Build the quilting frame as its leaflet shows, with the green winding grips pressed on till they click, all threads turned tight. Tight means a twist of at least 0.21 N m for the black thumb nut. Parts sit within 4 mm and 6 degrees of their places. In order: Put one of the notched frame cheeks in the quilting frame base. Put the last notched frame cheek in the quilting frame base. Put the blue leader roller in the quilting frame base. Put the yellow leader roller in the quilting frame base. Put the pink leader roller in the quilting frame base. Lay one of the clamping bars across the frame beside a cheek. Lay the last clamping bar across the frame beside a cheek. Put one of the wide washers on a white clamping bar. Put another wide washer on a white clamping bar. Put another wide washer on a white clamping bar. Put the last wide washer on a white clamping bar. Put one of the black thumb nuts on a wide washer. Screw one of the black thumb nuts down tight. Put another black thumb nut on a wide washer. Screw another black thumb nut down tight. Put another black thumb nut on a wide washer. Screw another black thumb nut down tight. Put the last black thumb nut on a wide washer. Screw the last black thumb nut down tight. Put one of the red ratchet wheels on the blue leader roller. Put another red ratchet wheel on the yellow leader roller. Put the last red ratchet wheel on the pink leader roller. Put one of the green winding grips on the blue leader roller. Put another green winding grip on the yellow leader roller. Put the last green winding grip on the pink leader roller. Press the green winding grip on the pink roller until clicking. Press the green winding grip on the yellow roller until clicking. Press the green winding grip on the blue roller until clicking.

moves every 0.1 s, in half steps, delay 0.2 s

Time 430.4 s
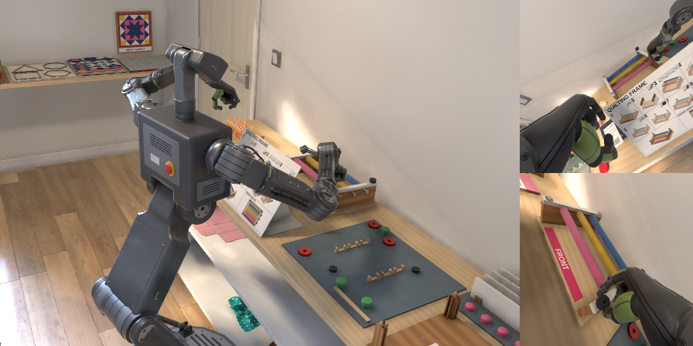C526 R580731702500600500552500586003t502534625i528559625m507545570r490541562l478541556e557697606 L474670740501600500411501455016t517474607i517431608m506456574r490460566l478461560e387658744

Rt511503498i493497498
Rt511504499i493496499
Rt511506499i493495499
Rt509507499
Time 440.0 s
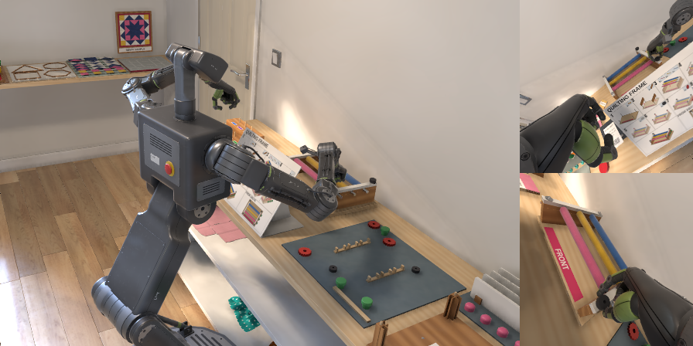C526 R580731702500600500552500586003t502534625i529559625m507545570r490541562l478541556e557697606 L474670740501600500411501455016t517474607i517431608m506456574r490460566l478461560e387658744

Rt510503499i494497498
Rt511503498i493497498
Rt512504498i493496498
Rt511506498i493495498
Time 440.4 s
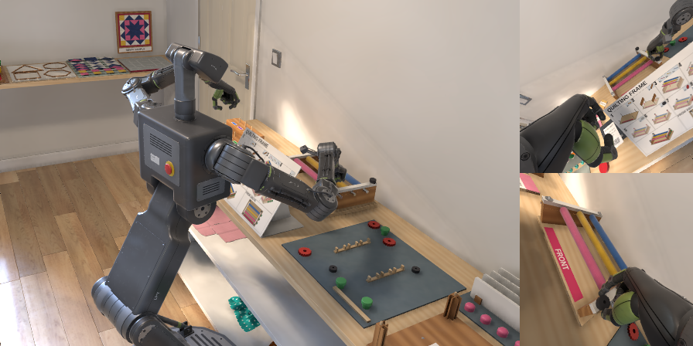C526 R580731702500600500551500586009t506530625i523562625m507545570r490541562l478541556e557697606 L474670741501600500411501455016t517474607i517431608m506456574r490460566l478461560e387658744

Rt510507498
Rt506501500i497501500
Rt504499500i498503500
Rt503496500i499505500
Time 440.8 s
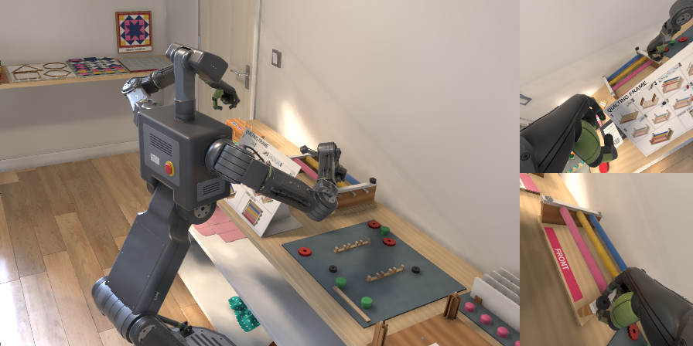C526 R580731702500600500551500586013t515527625i516565625m507545570r490541562l478541556e557697606 L474670740501600500411501455016t517474607i517431608m506456574r490460566l478461560e386658744

Rt499497500i500504500
Rt492498500i507502500
Rt485503500i513497500
Rt483507500i515493500
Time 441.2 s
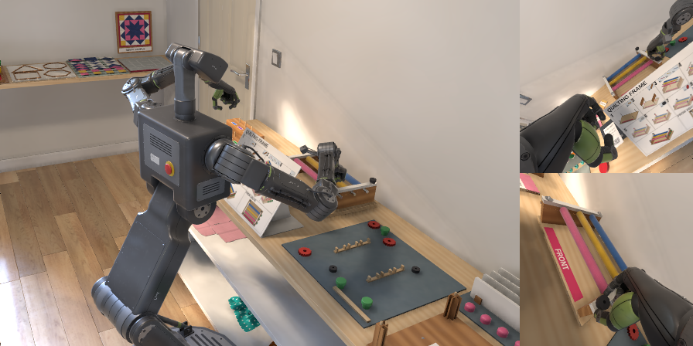C526 R580731702500600500552500586018t515524625i517569625m507545570r490541562l478541556e557697606 L474670740501600500411501455016t517474607i517431608m506456574r490460566l478461560e386658744

Rt489509500i510492500
Rt497509499i503492499
Rt504509499i497492498
Rt507508499i495492498
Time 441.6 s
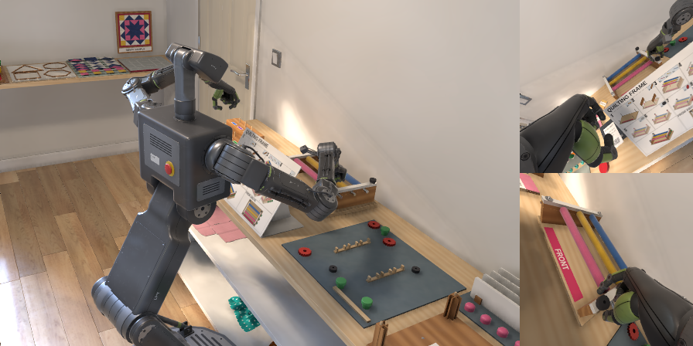C526 R580731702500600500552500586006t499532625i531561625m507545570r490541562l478541556e557697606 L474670740501600500411501455016t517474607i517431608m506456574r490460566l478461560e386658744

Rt507505500i496495499
Rt507504500i496496499
Rt508503500i495497499
Rt509503499i494497498
Rt511503499i493497498
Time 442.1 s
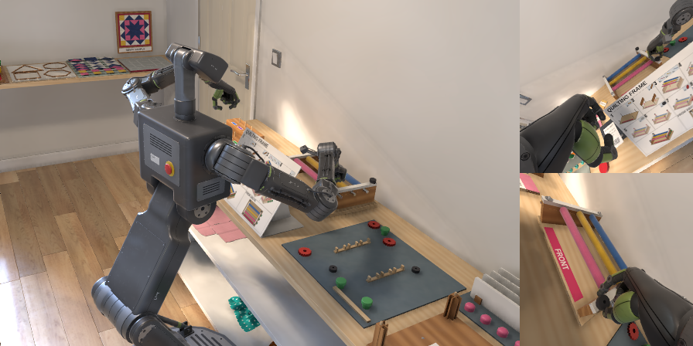C526 R580731702500600500552500586004t502533625i528560625m507545570r490541562l478541556e557697606 L474670740501600500411501455016t517474607i517431608m506456574r490460566l478461560e387658744

Rt512504498i493496498
Rt512506498i493495498
Rt511507498i495494498
hold
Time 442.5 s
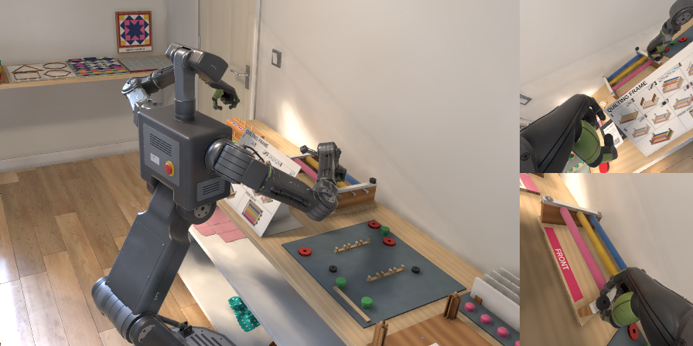C526 R580731702500600500551500586011t509528625i520564625m507545570r490541562l478541556e557697606 L474670741501600500411501455016t517474607i517431608m506456574r490460566l478461560e387658744

Rt505500500i498501500
Rt503497500i499504500
Rt501496500i499505500
Rt495498500i504503500
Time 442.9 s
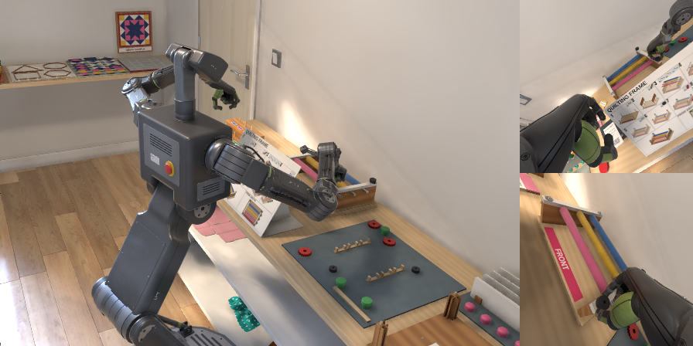C526 R580731702500600500551500586014t516527625i515565625m507545570r490541562l478541556e557697606 L474670740501600500411501455016t517474607i517431608m506456574r490460566l478461560e387658744

Rt488501500i511500500
Rt483506500i515495500
Rt485507500i513493500
Rt494508500i506492500
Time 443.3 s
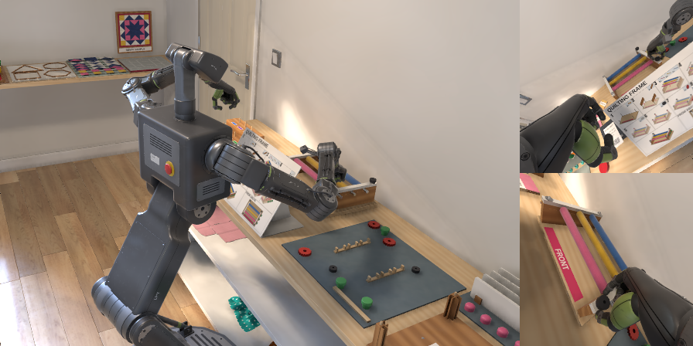C526 R580731702500600500552500586017t509525625i522568625m507545570r490541562l478541556e557697606 L474670740501600500411501455016t517474607i517431608m506456574r490460566l478461560e386658744

Rt502509499i499492499
Rt507509499i495491498
Rt507506500
Rt507504500i496495499
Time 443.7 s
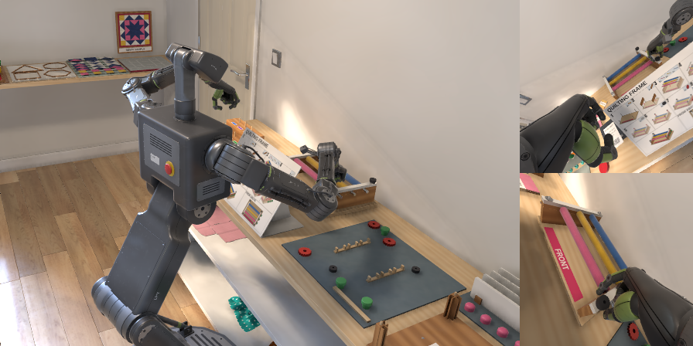C526 R580731702500600500552500586004t500533625i530559625m507545570r490541562l478541556e557697606 L474670740501600500411501455016t517474607i517431608m506456574r490460566l478461560e387658744

Rt507504500i495496499
Rt508503499i494497498
Rt510503499i493497498
R500500497t512504499i493497498
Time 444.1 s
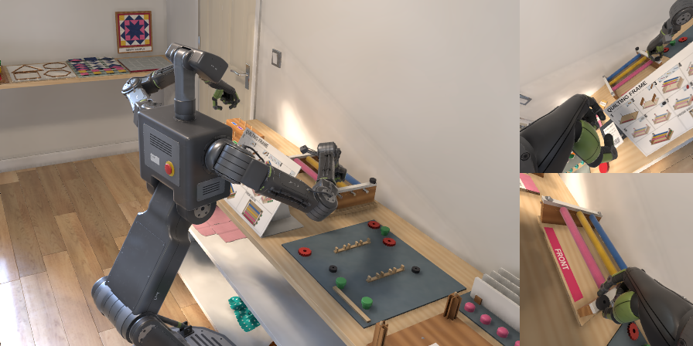C526 R580731702500600500552500586006t503532625i526561625m507545570r490541562l478541556e557697606 L474670740501600500411501455016t517474607i517431608m506456574r490460566l478461560e386658744

Rt512505498i493496498
Rt512506498i494495498
Rt510507498
Rt506500500i497501500
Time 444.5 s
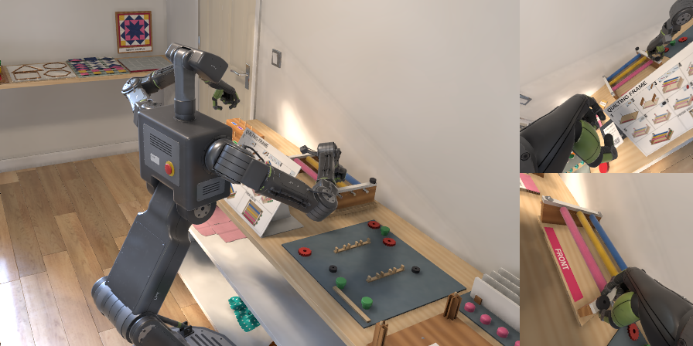C526 R580731702500600500551500586012t511528625i518564625m507545570r490541562l478541556e557697606 L474670740501600500411501455016t517474607i517431608m506456574r490460566l478461560e386658744

Rt504498500i498504500
Rt503496500i499505500
Rt499497500i502504500
Rt491499500i508501500
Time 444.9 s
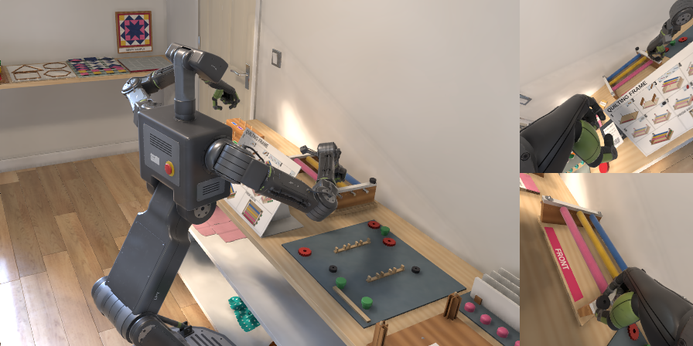C526 R580731702500600500552500586016t517526625i515567625m507545570r490541562l478541556e557697606 L474670740501600500411501455016t517474607i517431608m506456574r490460566l478461560e387658744

Rt485504500i514496500
Rt484507500i515493500
Rt490508500i509492500
Rt498509499i501492499
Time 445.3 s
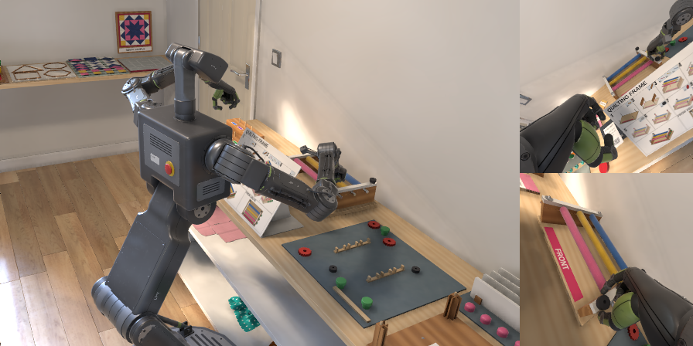C526 R580731702500600500552500586014t503527625i528566625m507545570r490541562l478541556e557697606 L474670740501600500411501455016t517474607i517431608m506456574r490460566l478461560e387658744

Rt505509499i496492498
Rt507508499i495492498
Rt506504500i496495499
Rt507503500i496496499
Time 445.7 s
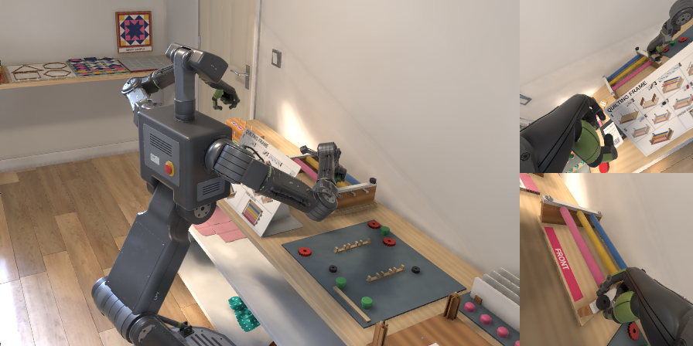C526 R580731702500600500552500586003t501534624i529559625m507545570r490541562l478541556e557697606 L474670740501600500411501455016t517474607i517431608m506456574r490460566l478461560e387658744

Rt508503500i495497499
Rt510503499i494498498
Rt511503499i493498498
Rt513504498i493497498
Rt512505499i493496499
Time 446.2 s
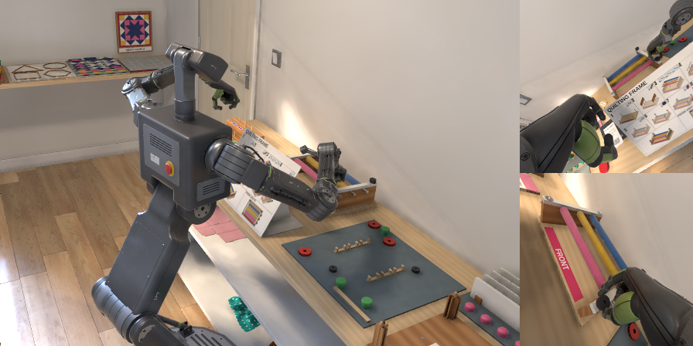C526 R580731702500600500551500586007t504531624i525561625m507545570r490541562l478541556e557697606 L474670741501600500411501455016t517474607i517431608m506456574r490460566l478461560e386658744

Rt512506499i495495499
hold
Rt507498500i498502500
Rt506496500i498505500
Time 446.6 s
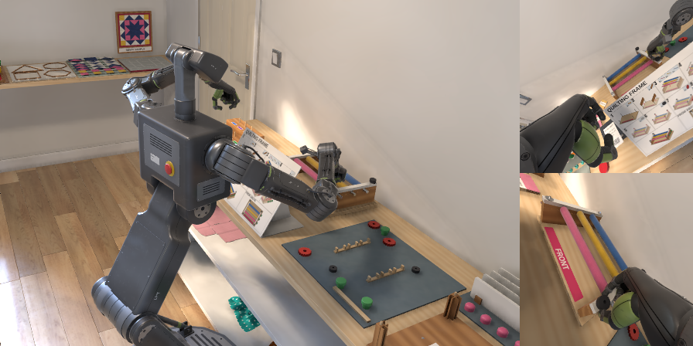C526 R580731702500600500551500586011t511528625i517564625m507545570r490541562l478541556e557697606 L474670740501600500411501455016t517474607i517431608m506456574r490460566l478461560e386658744

Rt503496500
Rt495498500i505503500
Rt487502500i512498500
Rt484506500i516494500
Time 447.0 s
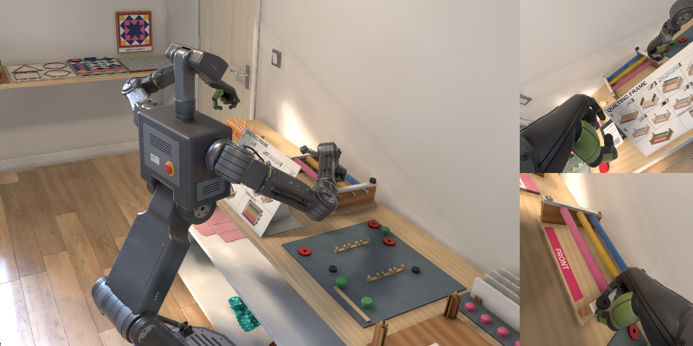C526 R581731702500600500551500586018t517524625i515569625m507545570r490541562l478541556e557697606 L474670740501600500411501455016t517474607i517431608m506456574r490460566l478461560e386658744

Rt488508499i512492499
Rt495508499i504492499
Rt502509500i497492499
Rt506509500i495492499
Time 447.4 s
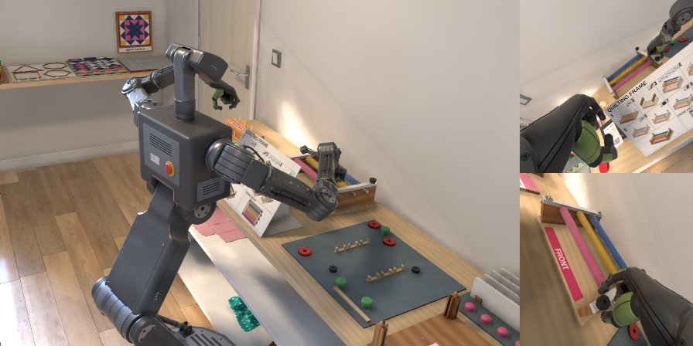C526 R580731702500600500552500586009t500530624i531563625m507545570r490541562l478541556e557697606 L474670740501600500411501455016t517474607i517431608m506456574r490460566l478461560e386658744

Rt507505500
Ri497496499
Rt507504499i496496498
Rt508503499i495497498
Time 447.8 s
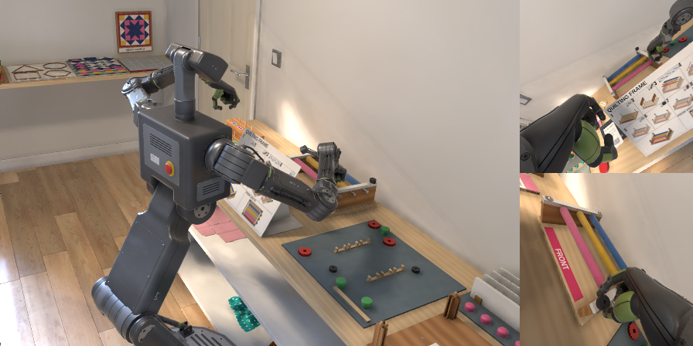C526 R580731702500600500552500586003t501534625i529559625m507545570r490541562l478541556e557697606 L474670740501600500411501455016t517474607i517431608m506456574r490460566l478461560e387658744

Rt509503499i494497498
Rt511503499i494497498
Rt511503499i494497498
Rt512504499i495496498
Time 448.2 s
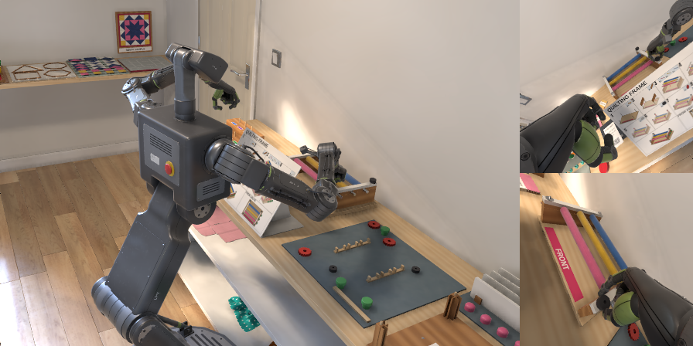C526 R580731702500600500551500586006t503532624i525561625m507545570r490541562l478541556e557697606 L474670741501600500411501455016t517474607i517431608m506456574r490460566l478461560e386658744

Rt511505500i495496499
Rt508505500i497496499
Rt507501500i499500499
Rt505496500i501504499
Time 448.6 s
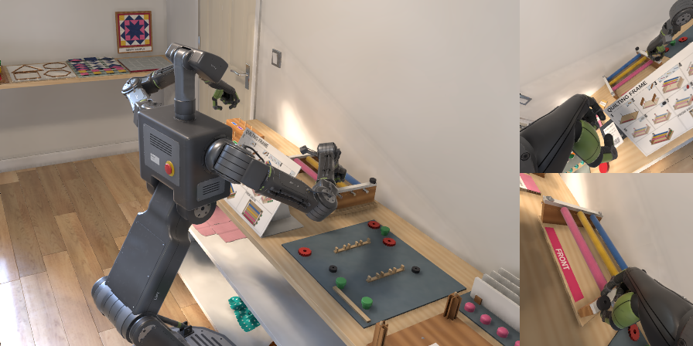C526 R580731702500600500551500586011t507529624i519564625m507545570r490541562l478541556e557697606 L474670741501600500411501455016t517474607i517431608m506456574r490460566l478461560e387658744

Rt504495500i501505500
Ri499504500
Rt503498500i498502500
Rt503499500i496500500
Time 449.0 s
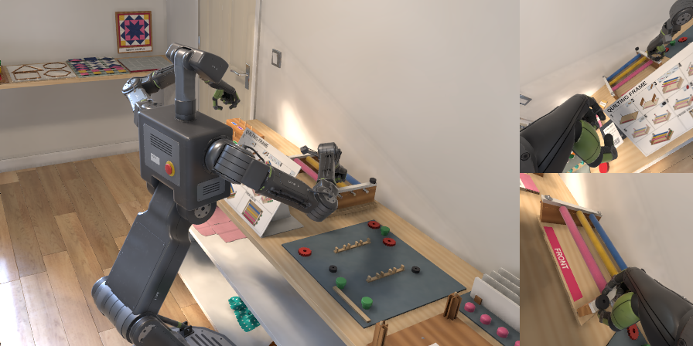C526 R581731702500600500552500586016t512526624i519568625m507545570r490541562l478541556e557697606 L474670740501600500411501455016t517474607i517431608m506456574r490460566l478461560e387658744

Rt503499500
Rt499500500i500500501m500500501
Rt500500501i499500500m499500502r500500502l500500501
Rl500500502
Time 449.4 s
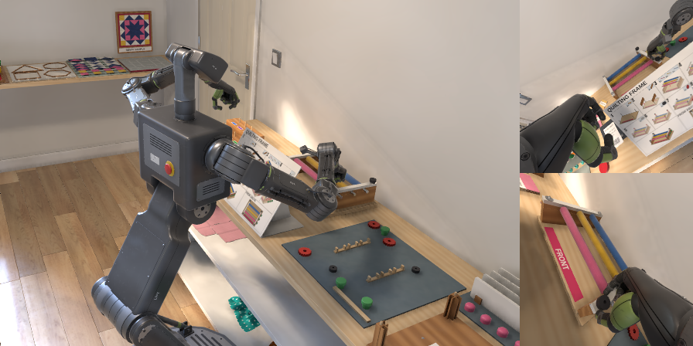C526 R580731702500600500552500586019t515524624i516570625m507545571r490541562l478541556e557697606 L474670741501600500411501455016t517474607i517431608m506456574r490460566l478461560e386658744

R500496497t501500500i499500500m500499503r500500502
R500484497m500500501r500500502
R500472497500496500500m500500501l500499501
R499474496500482500500m500500501r500499501l501498502
R499486496500466500500r500499501
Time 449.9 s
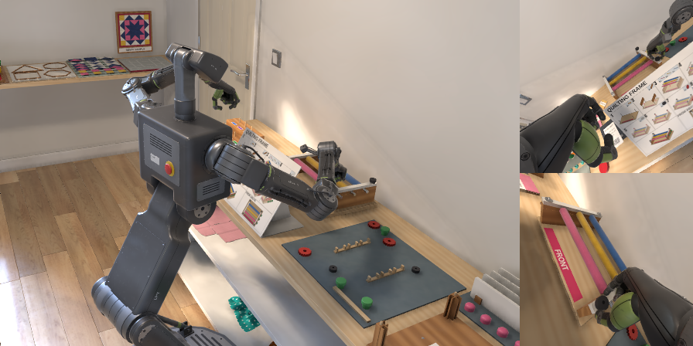C526 R581728702500600500551500586019t515524624i515570625m506544573r490541565l478541558e557696606 L474670740501600500411501455016t517474607i517431608m506456574r490460566l478461560e386658744

R500494497501452499500
R500498497501440499500
R500498497500434500500
R500496497501434501500
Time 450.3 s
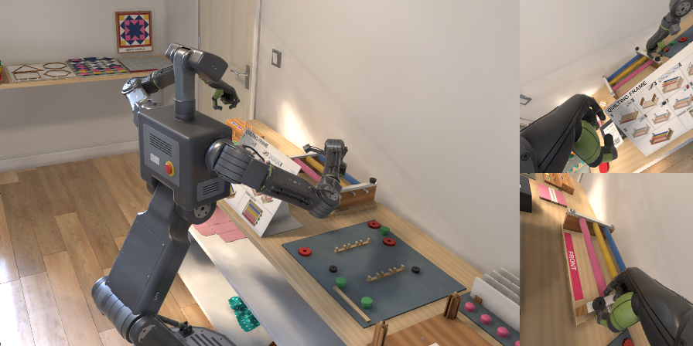C526 R580727702500600500519500598018t515524624i515570625m506544574r490540566l479539560e559693606 L474670740501600500411501455016t517474607i517431608m506456574r490460566l478461560e386658744

R500496497501432501500
R499498499500432500500
R499496499501436499500
R497496497501442499500
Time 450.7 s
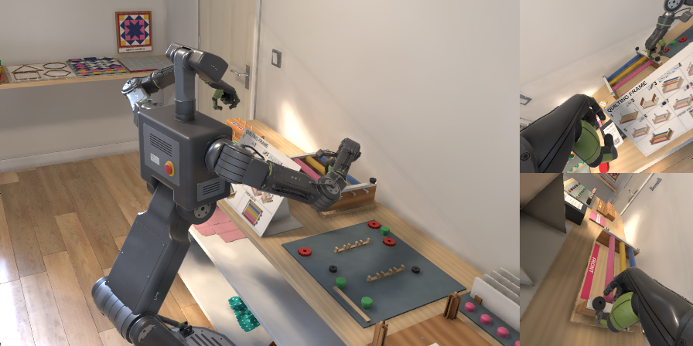C526 R581727702499600500469500595018t515524624i515570625m506544574r490540566l479539560e559689613 L474670740501600500411501455016t517474607i517431608m506456574r490460566l478461560e387658744

R499496496500454500500
R499498496500468500500
R500498497501484499500
hold
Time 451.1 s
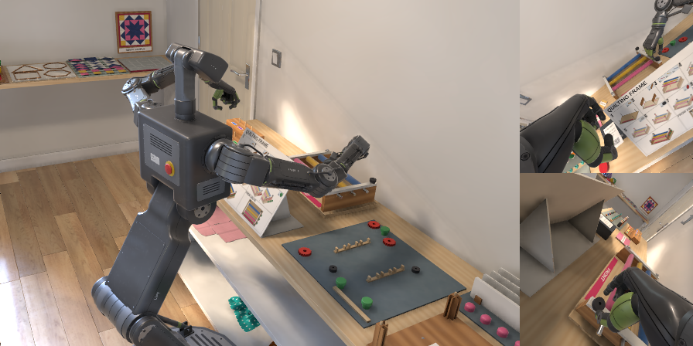C526 R580726702499600501441499580018t515524624i515570625m506544574r490540566l479539560e557684621 L474670741501600500411501455016t517474607i517431608m506456574r490460566l478461560e386658744

hold
R499498496
hold
hold
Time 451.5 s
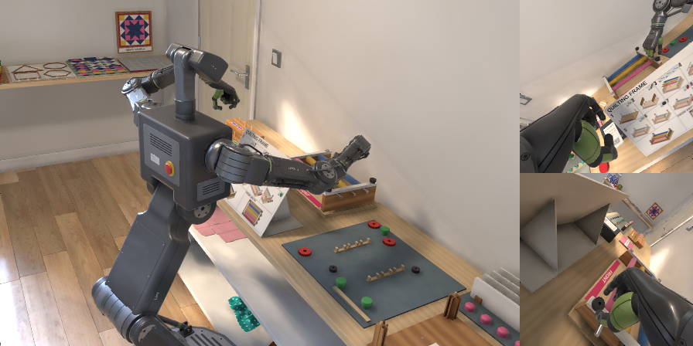C526 R580726702500600501437499578018t515524624i515570625m506544574r490540566l479539560e557682623 L474670740501600500411501455016t517474607i517431608m506456574r490460566l478461560e386658744

Rt500496501i500505501m500500503
Rt500486502i502516502m499502520
Rt500476501i504524501m498522542
Rt500473499i505525499m497551546
Rt501480498i506517498m501559530
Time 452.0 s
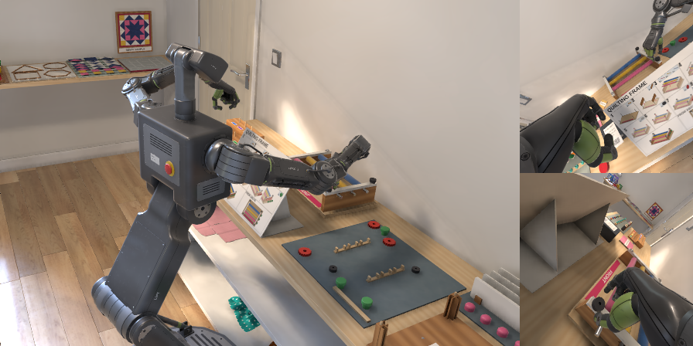C526 R580726702500600501437499578039t515511626i517585627m505546595r490540566l479539560e557683623 L474670741501600500411501455016t517474607i517431608m506456574r490460566l478461560e386658744

Rt500486497i505509498
Ri503507498m502520500
Rm501506499
Rt500509501i501494501m500494500
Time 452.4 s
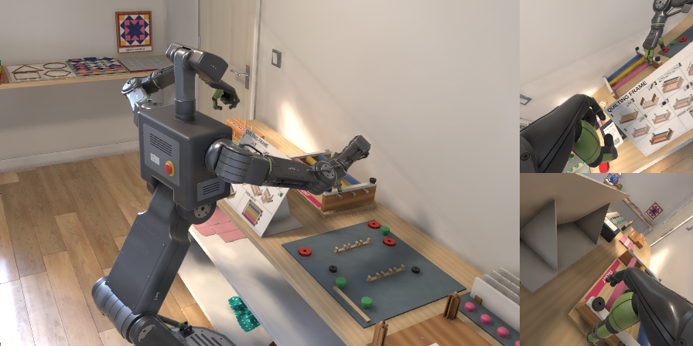C526 R580726702500600501437499578096t515490624i523603625m506604626r490540566l479539560e557683623 L474670741501600500411501455016t517474607i517431608m506456574r490460566l478461560e386658744

R500504497497500500500t500516501i500485501m500488500
R502510496t500515501i500485501m500488500
R499512496t500512500i500489500m500488500
R499512496t500512500i500489500m500488500
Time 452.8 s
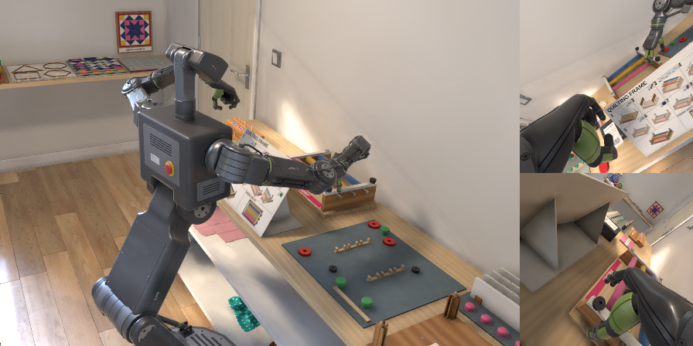C526 R581727702500600500437500578076t515502625i523591626m506595625r490540566l479539560e556682624 L474670740501600500411501455016t517474607i517431608m506456574r490460566l478461560e386658744

R499512496t500513500i500489500m500488500
R499512499t500512500i500489500m500488500
R499506499t500509500m500488500
Rt500502500i500494500m500495500
